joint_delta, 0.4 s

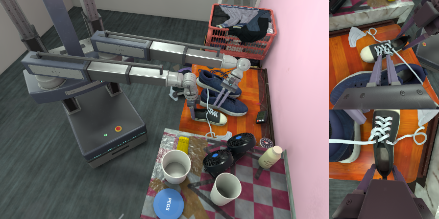R joints -49 176 155 -1 -78 5, 569 414 33, 15 15 -98, 69 -72 0, 49. L joints 43 166 163 35 -108 84, 613 527 79, 14 -61 -78, -87 -45 19, 12. Torso joints 356. Camera 1034 -57 912, -52 31 -80, 53 85 -1

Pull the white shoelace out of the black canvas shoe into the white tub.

R500500500499499501492 L508503503533481486510
